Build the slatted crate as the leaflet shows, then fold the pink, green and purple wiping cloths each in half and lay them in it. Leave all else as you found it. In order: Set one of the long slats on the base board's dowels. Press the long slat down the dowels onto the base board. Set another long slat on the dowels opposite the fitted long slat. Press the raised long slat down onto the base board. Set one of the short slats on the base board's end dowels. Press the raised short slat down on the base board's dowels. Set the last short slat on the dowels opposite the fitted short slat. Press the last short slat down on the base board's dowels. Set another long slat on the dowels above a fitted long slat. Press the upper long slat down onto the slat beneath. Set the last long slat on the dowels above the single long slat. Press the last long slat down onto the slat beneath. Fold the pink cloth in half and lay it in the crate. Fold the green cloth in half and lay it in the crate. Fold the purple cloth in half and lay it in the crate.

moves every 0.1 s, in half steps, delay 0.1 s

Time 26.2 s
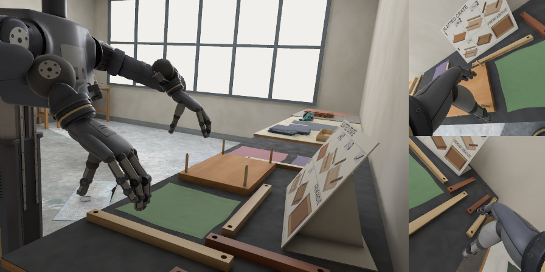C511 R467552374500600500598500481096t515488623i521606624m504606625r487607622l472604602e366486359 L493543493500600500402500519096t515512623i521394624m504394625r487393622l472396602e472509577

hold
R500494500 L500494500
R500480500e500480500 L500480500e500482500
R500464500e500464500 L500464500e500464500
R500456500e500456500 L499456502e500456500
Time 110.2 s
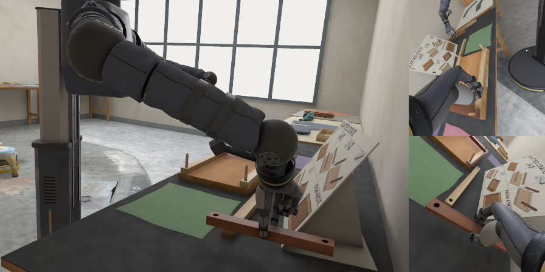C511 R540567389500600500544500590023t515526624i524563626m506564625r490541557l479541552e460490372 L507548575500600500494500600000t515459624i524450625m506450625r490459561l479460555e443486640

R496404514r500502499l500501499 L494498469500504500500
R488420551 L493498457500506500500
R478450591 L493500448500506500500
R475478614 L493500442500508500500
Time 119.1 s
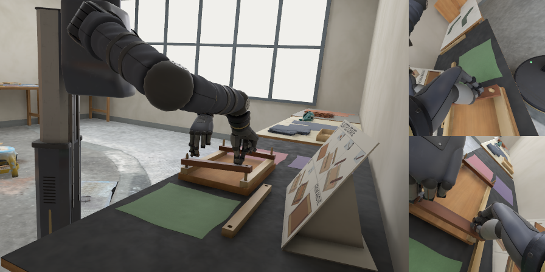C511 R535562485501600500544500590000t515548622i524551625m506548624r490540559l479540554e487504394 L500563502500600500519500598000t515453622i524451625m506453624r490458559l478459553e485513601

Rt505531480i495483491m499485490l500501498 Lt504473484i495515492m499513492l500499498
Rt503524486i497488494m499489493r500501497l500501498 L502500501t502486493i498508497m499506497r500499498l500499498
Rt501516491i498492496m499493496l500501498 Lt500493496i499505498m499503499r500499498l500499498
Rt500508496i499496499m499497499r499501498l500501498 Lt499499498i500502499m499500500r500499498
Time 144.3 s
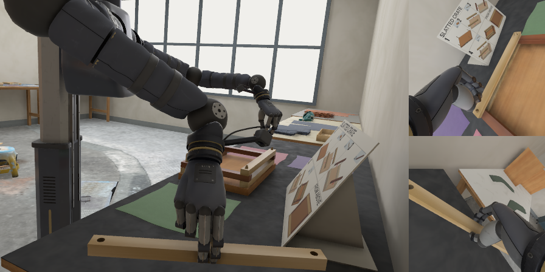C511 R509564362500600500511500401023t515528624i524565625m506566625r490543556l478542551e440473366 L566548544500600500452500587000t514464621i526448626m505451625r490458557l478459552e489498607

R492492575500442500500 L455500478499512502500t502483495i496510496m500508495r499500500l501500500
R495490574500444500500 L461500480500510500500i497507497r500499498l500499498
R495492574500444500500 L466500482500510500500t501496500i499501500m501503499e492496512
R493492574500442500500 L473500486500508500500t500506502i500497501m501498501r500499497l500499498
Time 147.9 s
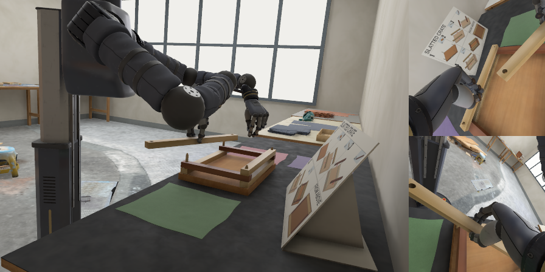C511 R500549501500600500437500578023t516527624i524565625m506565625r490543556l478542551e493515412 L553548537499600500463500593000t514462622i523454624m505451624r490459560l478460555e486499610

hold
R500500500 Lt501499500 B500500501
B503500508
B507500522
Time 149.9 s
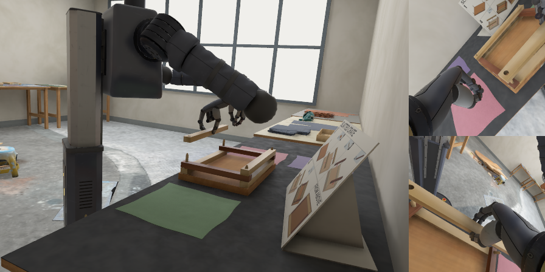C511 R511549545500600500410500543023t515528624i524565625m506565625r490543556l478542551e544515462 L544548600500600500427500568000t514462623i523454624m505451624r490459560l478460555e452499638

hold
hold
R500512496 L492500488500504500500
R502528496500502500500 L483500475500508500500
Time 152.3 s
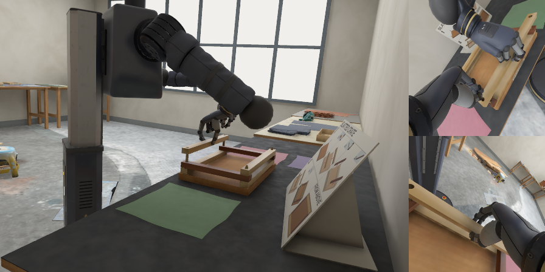C511 R512560544500600500411500546023t515527624i524565625m506565625r490543556l478542551e541519459 L529548578500600500445500583000t514462623i523453624m505451624r490459560l478460555e449502638

R500510500
R500510500
R500510500
R500510500
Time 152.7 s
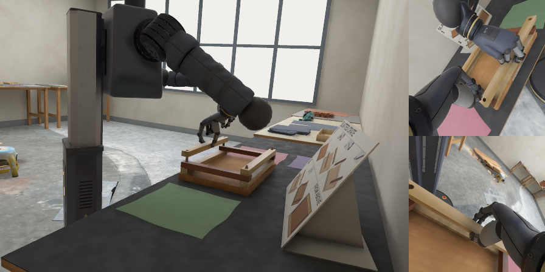C511 R512563544500600500411500546023t515527624i524565625m506565625r490543556l478542551e540520458 L529548578500600500445500583000t514462623i523453624m505451624r490459560l478460555e449502638

R500508500
hold
hold
hold
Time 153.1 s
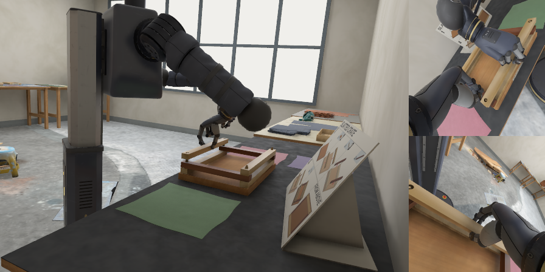C511 R512564544500600500411500545024t515527624i524565625m506566625r490543556l478542551e540521458 L529548578500600500445500583000t514462623i523453624m505451624r490459560l478460555e449502638

R500500500t501509498i500496499m499495498
Rt500501500i500499500m500499500
Rt500499500i500502500m500502500
Rt500498500i500503500m500503500
Rt500497500i500504500m500504500
Rt500495500i500505500m500505500r500499502l500499501
Rr500500504l501498505
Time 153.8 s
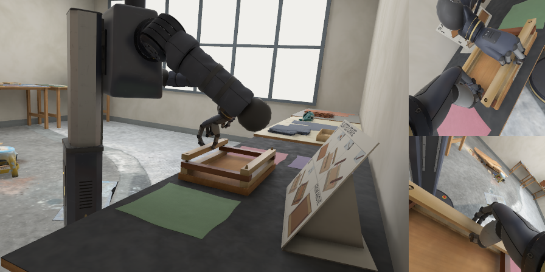C511 R512564544500600500411500546032t515523625i524570625m506570625r490543556l478542551e540521458 L529548578500600500445500583000t514462623i523453624m505451624r490459560l478460555e449502638

Rr500499504l500498503
Rt500499500i500501500m500501500r500497504l501498505
Rr500497504l500500503
Rr500499504
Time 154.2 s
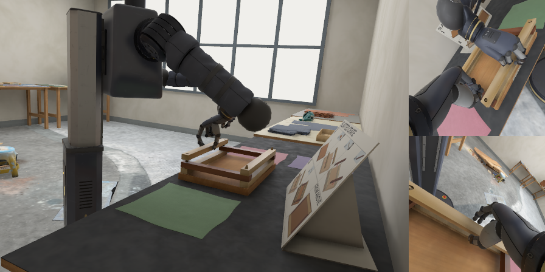C511 R512564544500600500411500546037t515521624i524572625m506572625r490541561l478540556e540521458 L529548578500600500445500583000t514462623i523453624m505451624r490459560l478460555e449502638

Rr500501503l500500502
Rr500500502
Rr500500502
R500490500l501500501
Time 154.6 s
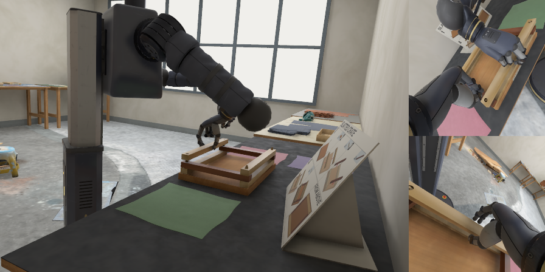C511 R512564544500600500411500546037t515520624i524572625m506573625r490540565l478540559e540521458 L529548578500600500445500583000t514462623i523453625m505451624r490459560l478460555e449502638

R500474500
R500462500l501499501
R500460500
R498468499
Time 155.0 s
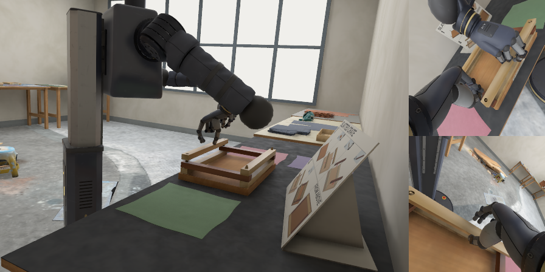C511 R512557544500600500411500546037t515520624i524572625m506573625r490540566l479539560e541518459 L529548578500600500445500583000t514462623i523453625m505451624r490459560l478460555e449502638

hold
R500496500
hold
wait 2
R497502492t500505500i500496500m500496500 L498502499
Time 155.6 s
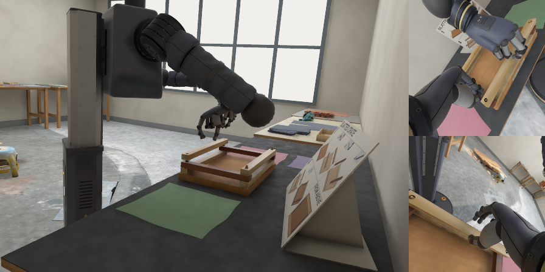C511 R512555544500600500411500546037t515520624i524572625m506573625r490540566l479539560e542518459 L529548578500600500445500583000t514461623i523453625m505451624r490459560l478460555e449502638

R491502481t500506500i500495500m500495500 L499504497
R483502464m500495500 L496508494
R477504450t500505500i500495500m500495500 L496510489e500500500
R473504444502498501500t500504500i500495500m500495500 L495516487e500502500
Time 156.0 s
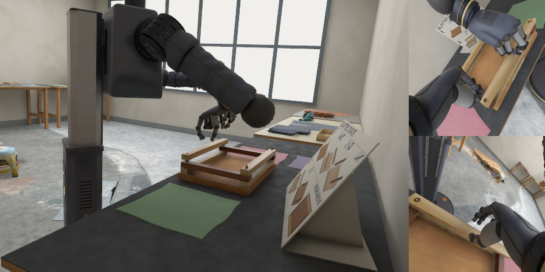C511 R510556540500600500411500546028t515525624i524568625m506568625r490540566l479539560e541518455 L528549578500600500445500583000t514461623i523453625m505451624r490459560l478460555e448502638

R472504441t500505500i500495500m500495500 L493518486
R473504439t500504500i500495500m500495500 L492522488
R472504441t500504500i500495500m500495500 L494522489
R473504444t500505500i500495500m500495500 L496520494
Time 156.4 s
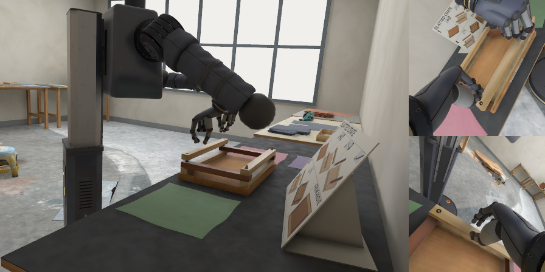C511 R503557527500600501411500545017t515531625i524562625m506562625r490540566l479539560e538517442 L527553575500600500445500583000t514461623i523453625m505451624r490459560l478460555e448503638

R476504447t500505500i500495500m500495500 L499516497
R482502461t500505500i500495500m500495500 L498512499
R489502475498498499500t500505500i500495500m500495500 L498508499
R494508489t500505500i500495500m500495500 L500512500
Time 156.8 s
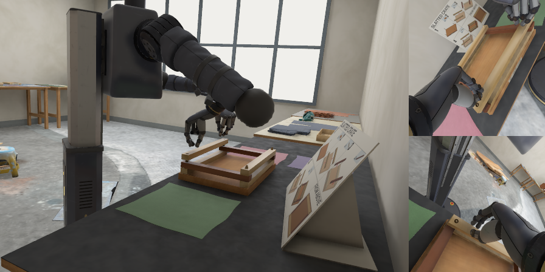C511 R498557516500600501411499545005t515536625i524556626m506556625r490540566l479539560e534514431 L526557574500600500445500583000t514461623i523453625m505451624r490459560l478460555e448505637

R499516497t500505500i500496500m500496500 L502516501
R502520501t500505499i499497499m500497499 L500518500
R500520500t501518493i497491496m499491495r500500498l500501498 L500520500
R498520499t504531484i495484493m499485491r500500497l500500497 L499520502
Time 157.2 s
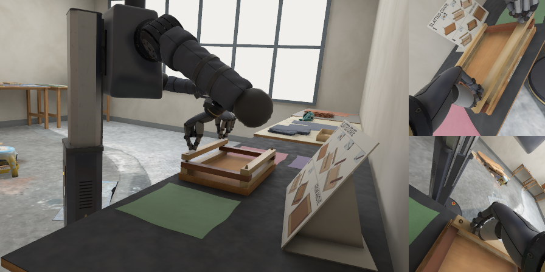C511 R497561515500600500410500544000t515541625i524551625m506551625r490540566l479539560e533514430 L526560574500600500445500583000t514461623i523453625m505451624r490459560l478460555e448507636

R500518500t504532482i495483492m499484490l501500497 L499518502
R501510503t503525487i496487494m500488493r500500497l501501497 L499516502t502485494i498506497m500507496
Rt501510495i496495497m501496498r500500497l501501497 L499514502499500502500t505471486i496513493m499513492r500500499
R502502501t500497501i498500500m501505503 Lt506464480i495517490m498517489r500499498l500499498
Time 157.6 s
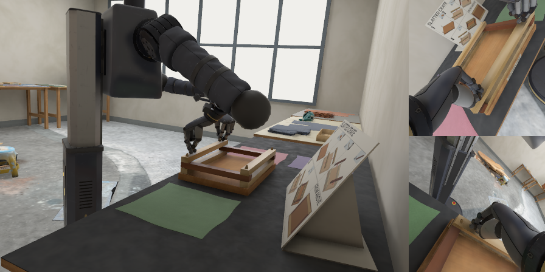C511 R497564515500600500410500544000t516555619i525546623m505541619r490540563l479539556e533515430 L526562574501600500445500583000t514461623i523453624m506452624r490459560l478460555e448508636

Rt499490504i499504502m501508505r500500497l500500498 Lr500499497
Rt498490503i500503502l500500498 L499508502t506468481l500499498
R499508502t498490502i501502501m500508505r500501498l500501499 L499514502r500499498l500499498
R499514502t497491502r499502500l500501500 L499520502r500499498
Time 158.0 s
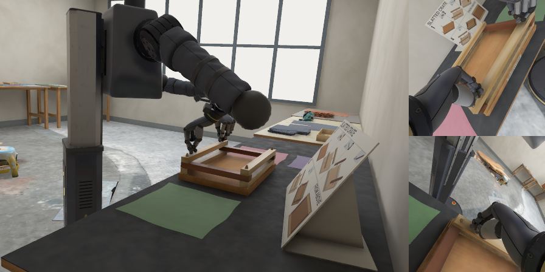C511 R497564515500600500410500544000t516554619i524547624m505541619r490540559l479540554e533515430 L527563574500600500445500583000t515456621i523453624m506453623r490458558l478459553e448508636

R502522501i502503501m499509506l500500501 L498526504i495516491
R503526499t497492502i503505502 L498526504
R505526498t497492502m499510507r500500501 L498526504t505472484i495515492m498514491r499500499l500500499
Rt497492502i504507503l500500501 Lt503479489i497510495m498510494r499499498l500499498
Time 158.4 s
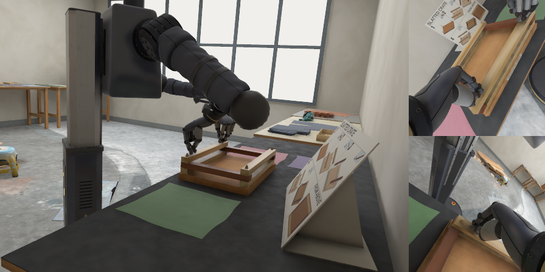C511 R496564515500600501410500544000t515552618i523543622m505539618r490542559l478540554e532516430 L527564573502600499445501583000t515456621i523454624m506453623r490457556l478458551e448509635

Rt496492502m498511508 Lt502487493i499505498m498506497
Ri505508504 Lt501495497i500501500m498502499r500499498l500499498
R508522497i506508504m497512508 L497522503t501500498i501498501m498499500
R505502498t495485503i507515505m496518510r500500501l501500501 L497500501t501508501i503490503m501493502r500501501l500501501
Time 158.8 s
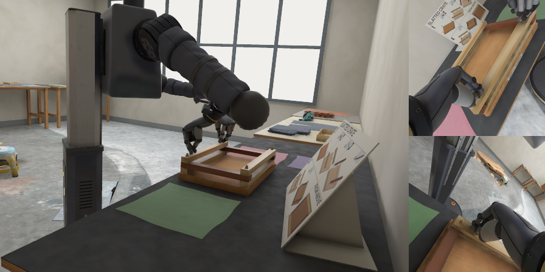C511 R496564515500600501410500544000t514551618i523542622m505538618r490541560l478540555e532516430 L527564573502600499445502583000t514457621i524455623m503453624r490456554l477457549e448509635

R503478499500502500500t494469503i508531506m497535511r500499503l501499503 L500472500501498503500t500523502i504473505m501476504r500502506l501503505
R515454507502510501500t494457503i506539506m494546510r500498504 L514448502500484500500t500534502i503462503m499463503r500503508l501503506
R538442513500520500500t494462501i500532501m497533503l500499504 L527442508500468500500t500530502i501472501m501471501l502503509e512470508
R569460522500532500500t500480499i497516500m500519498r500500502l500500502 L534464511500456500500t500517500i500481498m501481498
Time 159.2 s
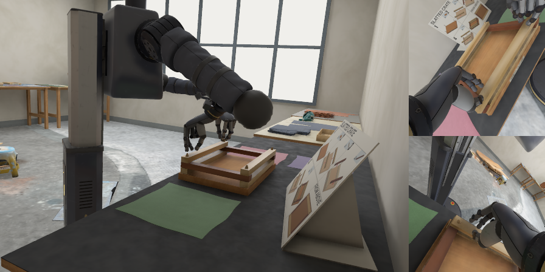C511 R498559516500600501412500547028t510526622i531570629m501567629r490540563l479540557e533514429 L529558574500600500440500580030t514477623i528432628m504432627r490458559l478460553e448507636

R595486532500544500500t501493500i497509499r500500502l500500502e509472491 L544484514500448500500t500506500i497492498r500500502
R607498535500548500500t503499501i497504499m502505499 L548496515500444500500m501497499r500500502
R607498535500550500500t503500502i497503499m503502499r500500501 L548498515500444500500r500500502
R605498534500550500500i498501499m503500499 L543498513500446500500t501500501i499500500r500500502
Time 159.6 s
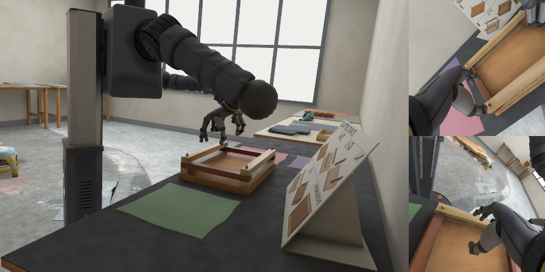C511 R517554522500600500430500571066t510506622i528588628m501586627r490540566l478539560e536508428 L538553577500600500415500552065t514493623i525413626m505413626r490459563l479461559e452505635

R603498535500548500500t502500501i498498498m503500499 L538498513500452500500t501499501r500500502
R597498533501546498500t501501501 L528500511500464500500i499501500m501501500
R588498529501542498500t501501501i499498499 L517500506501476498500i499501499
R564498523501530498500t501501501 L508500501
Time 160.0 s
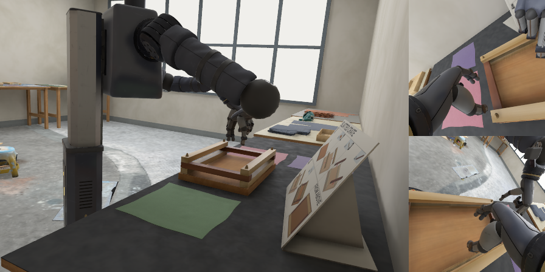C511 R540553529499600500461500592065t513507623i525587626m505586626r490540566l478539560e537508430 L546553579500600500402500520064t515493624i524413626m506413626r490459565l479461559e456507631

R539500516501518498500 L502500501500498500500
R519500506501510498500t501500500m501500500
Rt501500500i499500499
hold
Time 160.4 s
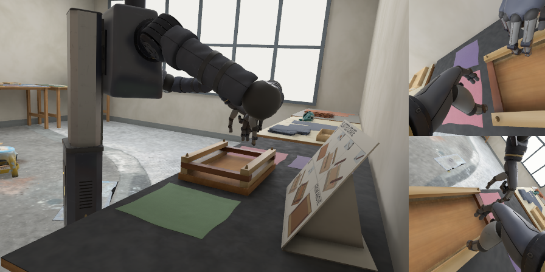C511 R551553532500600500477500597064t514508624i525586626m506586626r490540566l478539560e538509433 L547553580500600500401500515063t515492624i523414625m507414626r490459565l479461559e457508631

hold
hold
Lt500502500i500497501m499504499
Lt500507500i497491501m498521490
Lt500514500i494485500m498536473
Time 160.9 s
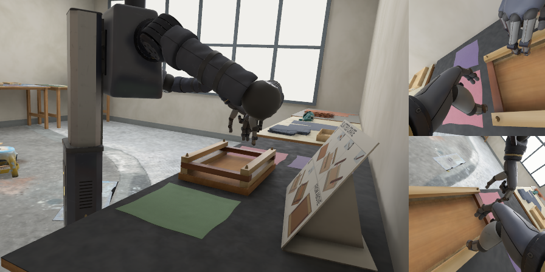C511 R551553532500600501477500597064t514508624i524586625m506586626r490540566l478539560e538509433 L547553580500600500401500515064t515494625i523410626m506421623r490459565l479461559e457508631

Lt500517499i494484498m500535457
Lt500513498i498489498m499521464
Li497493498
Li496498499m501501490
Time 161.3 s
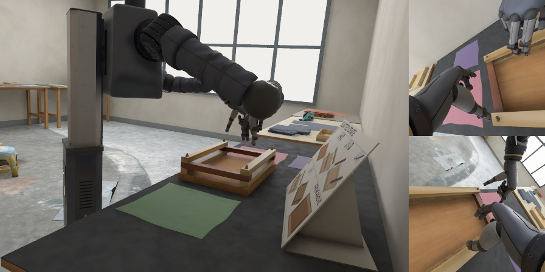C511 R551553532500600501477500597064t514508624i524586625m506586626r490540566l478539560e538509433 L547553580500600500401500515070t515511623i519395624m505455582r490459565l479461559e457508631

Lm501501494
hold
Rt500498501i499502501m500496499
Rt501493501i497509501m499478490
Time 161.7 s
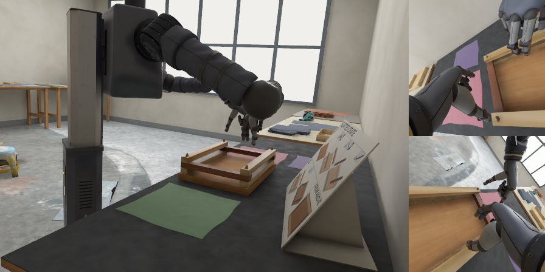C511 R551553532500600501477500597064t514507624i524587625m506586625r490540566l478539560e538509433 L547553580500600500401500515071t515512623i515394624m506457575r490459565l479461559e457508631

Rt501486500i494515500m499464473
Rt501484498i494516498m500465457
Rt500487498i494510497m500479463
Ri498504499m501493479
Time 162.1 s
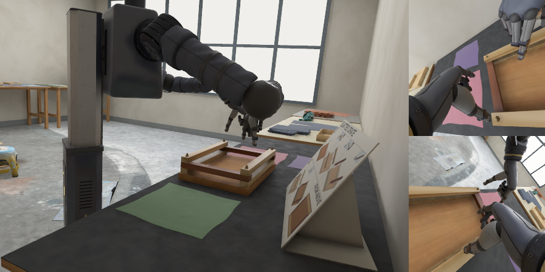C511 R551553532500600501477500597068t515493624i518603625m505547591r490540566l478539560e538509433 L547553580500600500401500515071t515512623i515394624m506457575r490459565l479461559e457508631

Ri498502499m501498493
Rm501499495
Ri499500500
Rm500500497 B504500508
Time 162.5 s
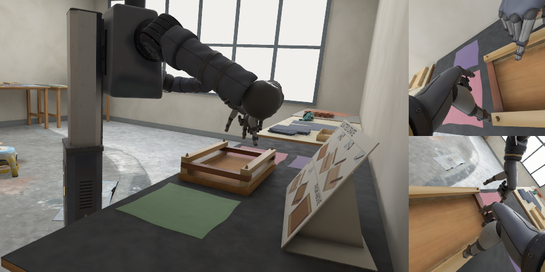C511 R551553532500600501477500597072t515488623i515606623m507543576r490540566l478539560e538509433 L547553580500600500401500515071t515512623i515394624m506457575r490459565l479461559e457508631

B512500523
R500500504 L500502504 B521501541
B528501555
R502504510 B531502560
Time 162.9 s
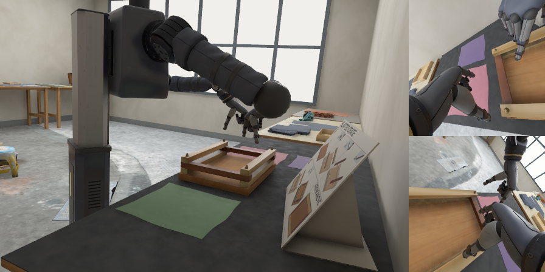C511 R553553546500600501469499595072t515488623i515606624m506543575r490540566l478539560e547509443 L545552593500600500400500506071t515512623i515394624m506457575r490459565l479461559e453508635

R500502504 L500500504500498500500 B530502558
R498498499500498500500 L496498498 B526501548
B518501533
R499498493 B508500516
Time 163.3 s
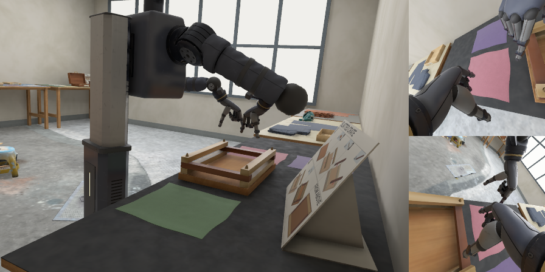C511 R556553574500600500453500588072t515488623i515606624m506543575r490540566l478539560e568509472 L541553619500600500401500489071t515512623i515394624m506457575r490459565l479461559e442508644

R499498493500502500500 L501496494500502500500
hold
hold
hold
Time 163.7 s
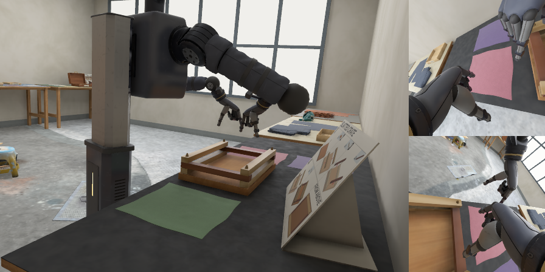C511 R556553575500600500452500588072t515488623i515606624m506543575r490540566l478539560e571509476 L540552620500600500401500488071t515512623i515394624m506457574r490459565l479461559e440508645

hold
hold
hold
hold
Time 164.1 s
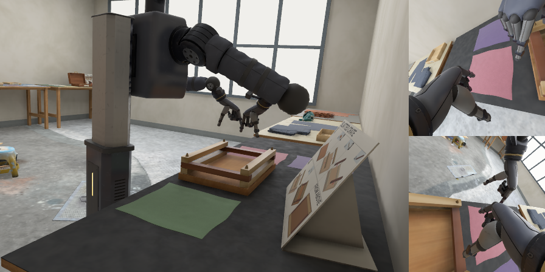C511 R556553575500600500452500588072t515488623i515606624m506544575r490540566l478539560e571509476 L540553620500600500401500488071t515512623i515394624m506457574r490459565l479461559e440508645

R510502507500506500500t500513502i500492502 L505502502500494500500t500486502i500508502
R525506518500514500500t500517502i500489502 L512508508500484500500t500482502i500511502
R547510532500524500500t500515501i500488501 L522514514500470500500t500484501i500511501
R568514544500536500500t500510500i500488500 L531518518500458500500t500494500i500512500
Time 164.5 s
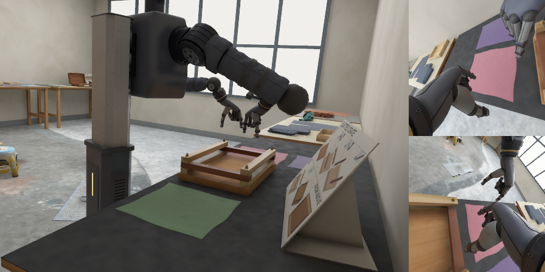C511 R562554579500600500462500592052t515503625i515595626m506543575r490540566l479539560e571510479 L543554622500600500403500476050t515496625i515405626m506457574r490459565l479461559e443510644

R582516551500544500500t500503500i500491500 L537520521500450500500t500496500i500509500
R588516557500546500500t500503500i500496500 L538522524500448500500t500487500i500510501m500500499
R590518558501548498500t500505500i500498500 L539524524502446501500t500497500i500502500m500499500
R590520558501550498500t500514499i500490500m500500498r500501498l500500498 L539526524502446501500t501491500i501509500m500500499
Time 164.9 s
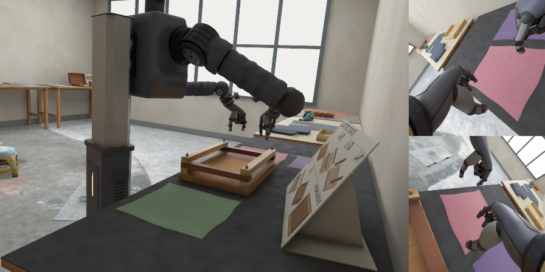C511 R581558591499600500495500600043t515508625i515587626m506544575r490540566l479539560e571512489 L551559627500600500420500440036t515487625i515416626m506457574r490459565l479461559e454514636

R592518559501550498500t500502500i500496500m500500499r500501500l501500500 L537534521502450501500t500505500i500498499m500500501e556508459
R588520557501548498500t500497500i500501500m499500500r500500501 L529544518503458499500e549508461
R574530551501540498500m500500501l500500501 L517542510501476498500
R557540539499530497500t500496500 L503536503500492500500
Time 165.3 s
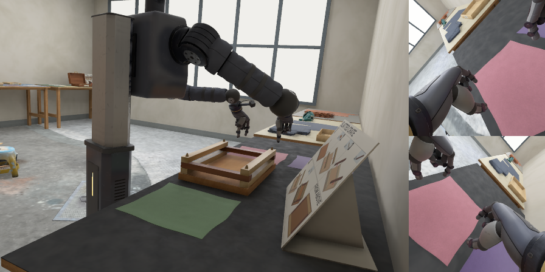C511 R600564602499600500530500595040t515510625i515585626m506544574r490540566l479539560e569514504 L558568630500600500441500419041t515491625i515414625m506457575r490459565l479461559e463516628

R530540520499518497500 L499518502
R508532506 Lm500500499
R500518500 L499500497
hold
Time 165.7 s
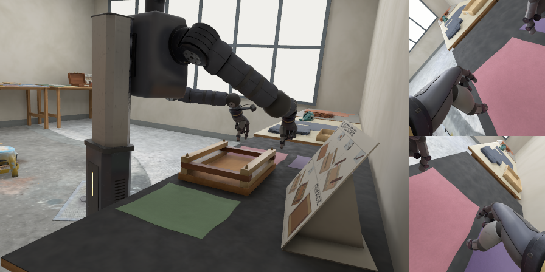C511 R604570605499600500537501593041t515508625i515585626m506544574r490540566l478539560e567515508 L558570631500600500442500419042t515492625i515414625m506457574r490459565l479461559e464517627

hold
R500500500
R500502500 L499502502
R498514504 L497514503
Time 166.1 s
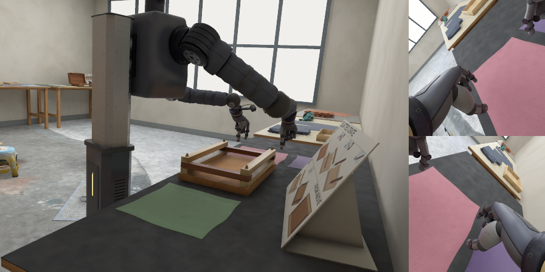C511 R604570605500600500537500593041t515508625i515585626m506544574r490540566l478539560e567516509 L558570631500600500442500419042t515492625i515414625m506457574r490459565l479461559e464517627

R495530506500498500500 L494530504500498500500
R493544510 L490544508
R492552514499498502500 L491552509498498499500
R494548508 L493550506
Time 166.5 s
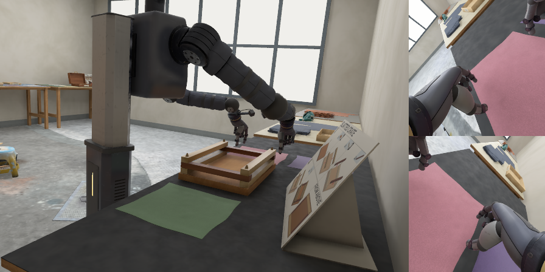C511 R603580607499600499536501593042t515508625i515585626m506544574r490540566l478539560e564519513 L556580632500600499443499418042t515492625i515414625m506457574r490459565l479461559e462521625

R497538503 L497538501
R500528500 L500526500
R500518500 L501518498
R499516497498500499500 L498514499499500502500
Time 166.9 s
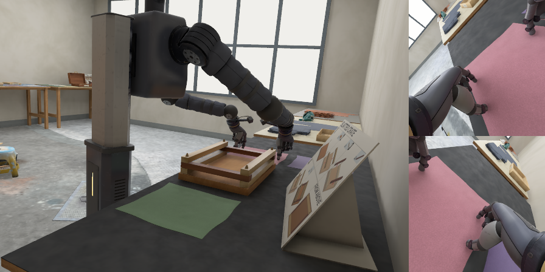C511 R603585608499600500536500593041t515508625i515585626m506544574r490540566l478539560e562520515 L556585632500600499443500418042t514492625i515414625m506457574r490459565l479461559e462523624

Ri500501500
Rt500499500 Lt501501500
Li501501501
Rt500504500i500496500 Lt501497500i501506501
Rt500509500 Lt500491500
Rt501504500 L500514500i500507500
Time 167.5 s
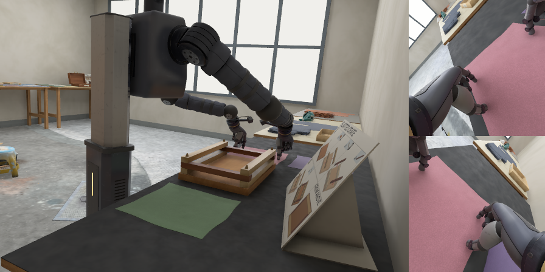C511 R602585608500600500536500593041t514508624i514585625m506544574r490540566l478539560e562520515 L556585632500600500443500418041t514492625i515414626m506457574r490459565l479461559e462523623

Ri501495500 Lt500499500i500502500
Rt501499500 Lt501494500i501507500m500500499r500500499l500499499
Lt502490500i502512500m500500497r500500497l500500497
Rt501503500i501497500 Ll501500497
Rt501508500i501493500m500500498r500500498l501500498 Lt501489500m500500497r500500497l501500497
Rt501513500i501489500m500500497r500500497 Lt501489499m500500497r500500497l501499497
